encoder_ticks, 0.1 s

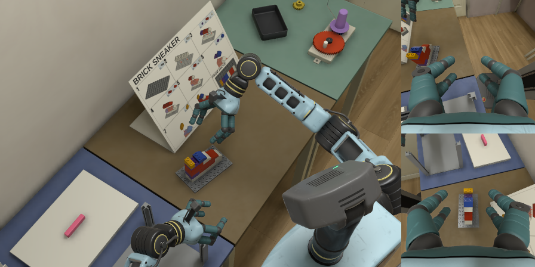R joints 52 28 -29 77 86 -95 30, 556 -117 208, -2 71 -70, 100 2 0, 70, tips 19 -43 131, 19 43 131, -19 44 131, -19 -43 131. L joints 32 65 -41 136 -78 54 -128, 338 52 210, 0 -82 -57, -100 -1 1, 44, tips 19 30 131, 19 -30 131, -19 -31 131, -19 30 131. Torso joints 723. Base. Camera -96 421 1446, 44 -35 -83, -64 -77 -2
2640,2363,1721,2919,3032,970,2388,70,19,-43,131,19,43,131,-19,44,131,-19,-43,131,2412,2791,1580,3596,1160,2658,591,44,19,30,131,19,-30,131,-19,-31,131,-19,30,131,723,0,0,2048

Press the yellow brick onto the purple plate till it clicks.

done
